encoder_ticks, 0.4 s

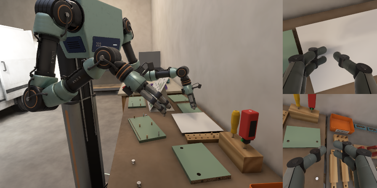R joints -13 15 136 15 -74 67, 486 -239 284, 73 12 -67, 44 -83 33, 14, tips 0 -16 145, 12 15 146, -12 15 147. L joints 4 18 95 17 -80 101, 514 338 98, 31 0 -95, 15 -99 5, 13, tips 0 16 146, 12 -15 147, -12 -14 146. Torso joints 818. Base. Camera 630 -711 458, -40 88 -25, 91 41 -4
1905,2223,3599,2215,1202,2809,14,0,-16,145,12,15,146,-12,15,147,2090,2252,3130,2246,1137,3195,13,0,16,146,12,-15,147,-12,-14,146,818,0,0,2048

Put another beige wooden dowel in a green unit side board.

1896,2233,3608,2217,1207,2818,14,0,-16,145,12,15,146,-12,14,146,2081,2254,3143,2247,1136,3199,14,0,16,146,12,-15,146,-12,-14,146,818,46,18,2018
